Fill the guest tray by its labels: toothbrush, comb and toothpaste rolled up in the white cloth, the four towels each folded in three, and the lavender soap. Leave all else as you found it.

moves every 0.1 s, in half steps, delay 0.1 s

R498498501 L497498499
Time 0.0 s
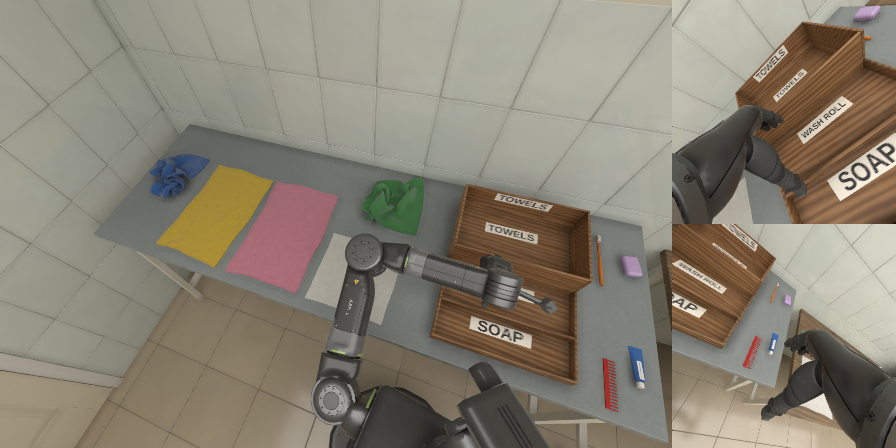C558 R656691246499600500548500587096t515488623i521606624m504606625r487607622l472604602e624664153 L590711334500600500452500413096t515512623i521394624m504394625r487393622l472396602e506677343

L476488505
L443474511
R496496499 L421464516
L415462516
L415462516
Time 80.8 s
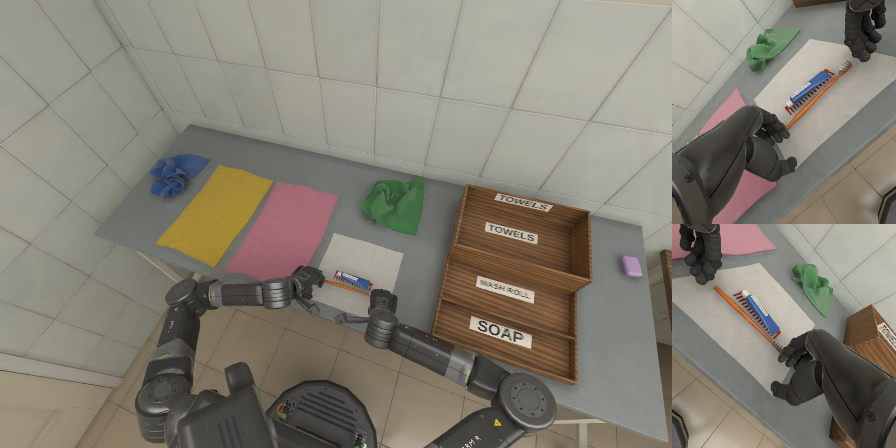C558 R512740327500600499516501599032t515523624i521570625m504571625r488571622l472573609e575678260 L464739345500600500445500416032t515476624i521430625m504429625r488429621l472427609e375714331

R498520501 L499518503
R500514500 L500514500
R500506500 L500508500
R500506500 L499506498
R499506498 L497506499
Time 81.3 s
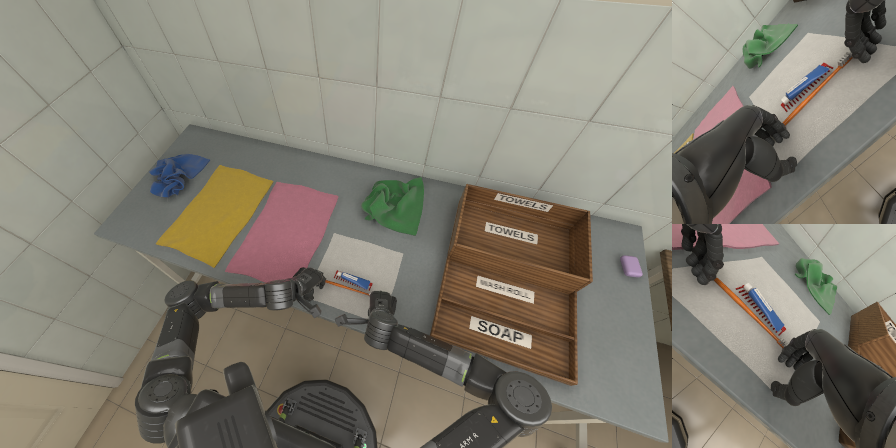C558 R512744327500600499515501599032t515523624i521570625m504571625r488571622l472573609e574680261 L465743346500600500445500416032t515476624i521430625m504429625r488429621l472427609e374715330

L499504498
hold
Ri499501500
hold
Rt500502500i500498500m500498500r500497500l500498500 Lt500499500i500502500m500502500r500502500l500502500
R500502500t501505500m500499500r500494500l500494500 Lt501493499i500504499m500502499r500506500l500506500
Rt502516497i500492499m500496499 L500500500t502483496i500509498m500505498l500506500
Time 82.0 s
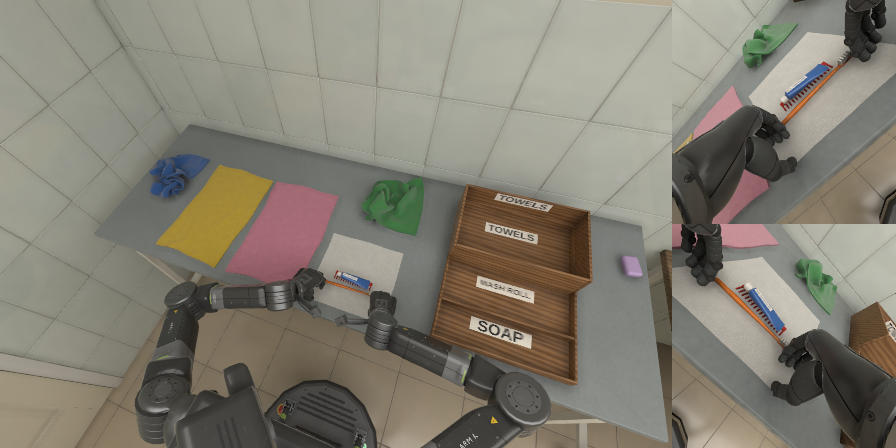C558 R512744328500600500515500599031t515524624i521570625m504570625r488570622l472572609e574681261 L465744346500600501445500416031t515476624i521430625m504430625r488430621l472428609e374715329

R501502502t503527491i499486496m500493498r500496500l500495500 L501500502t503473491i500514496m500507497r500505500l500505500
R501502502t503530488i499483495m500490497r500497500l500497500 L501498504t503472489i500515496m500508498l500503500
R499500503i500486496m501491498r500496500l500496500 L503496501t502481492i500511497m500507499r500503500l500503500
Rt500507498i500493499r500495500l500496500 L503496501t500493498m500505500r500504500l500504500
R501496502t498482508i501506503m500504503r500499500l500499500 Lt498519508i500496503m500498503r500501500l500501500
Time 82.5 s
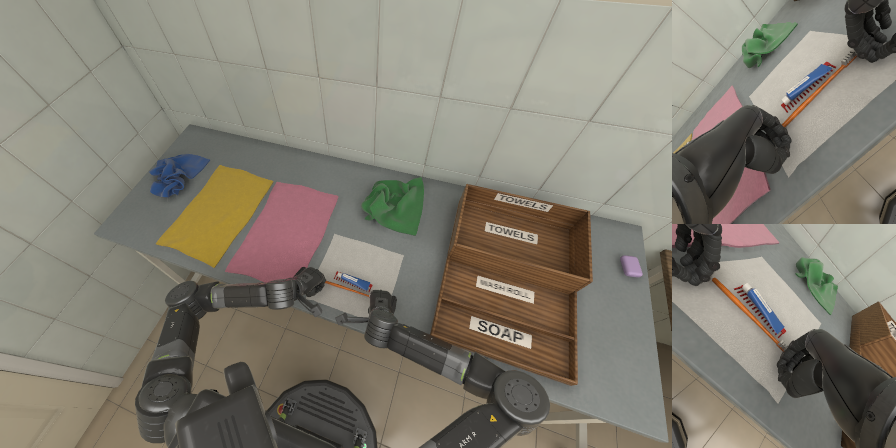C558 R512744329500600499515501599000t517550616i521557623m504559622r488563622l472565609e574681261 L465744346500600500445500416000t517450617i521442623m504440622r488436622l472435610e375715330

R501498502t498486507i500504502m499504503r500497500l500498500 L501498502t499513506i500497502m500496502r500502500l500502500
R501498504t500498502i500499500m500500501r500496500l500496500 L501498502t500500502i499503500m500500501
R499500503t500497502i500499501m500497501r500497500l501496500 L503498501t499503502i500501501m500504501r500504500l500504500
R499500503t500501501m500496501r500495500l501495500e499494504 L503498503t499500502i500502501m500504501r500505500l500506500
R499500503t499499502i500499501m500497501r500495500l500495500 Lt499502502i500502501m500504500r500505500l500506500
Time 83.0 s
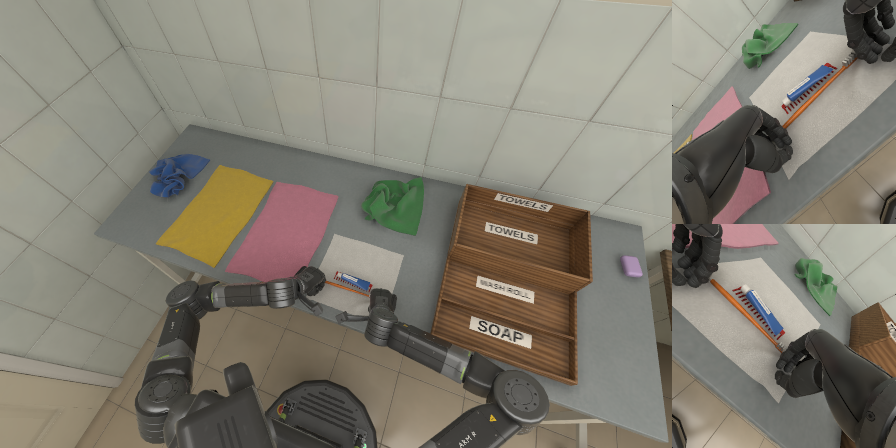C558 R512744330500600500516500599004t515538624i521557625m504558625r488558622l473559609e574680262 L466744347500600500445500416004t515461624i521443625m504442625r488441622l472440610e375715330

R501500502t500502501i500497501m500496500l500495500 L501500502t500498501i500504500m500505500r500505500l501506500
R501502502t500504500m500495500r500495500l500495500 L501500502t500496500i500505500r500505500l501506500
R501502502t500505500i500495500m500495500r500495500l500495500 L501500502t500496500i500505500m500505500r500505500l500506500
R499502503t500505500i500494500m500495500r500495500l500495500 L501500502t500494500i500505500m500505500r500505500l500506499
Rt500505500i500494499m500495500r500496500l500496500 Li500505499m500505500r500505500
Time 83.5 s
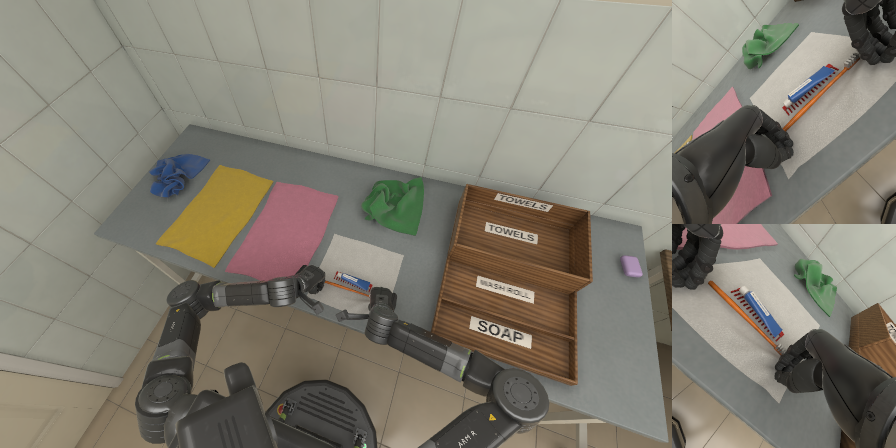C558 R513744331500600500516500599000t515541625i521553626m504553625r488550622l472552609e573680262 L466744348500600500445500416000t515459625i521448626m504447625r488448622l472448610e376715330

Rt500506500i500494499m500495500 L500500500t500494499i500506498m500505500r500504500
Rt501510497i499494498m500498499 Lt501490496i499507497m500502498
Rt502524490i498486494m500493496 Lt502477491i499513495m500505497
Rt504536482i497479490m501490494 Lt504466482i498519491m500507495
Rt505536482i498478490m501490495 Lt505466482i497521491m501508496
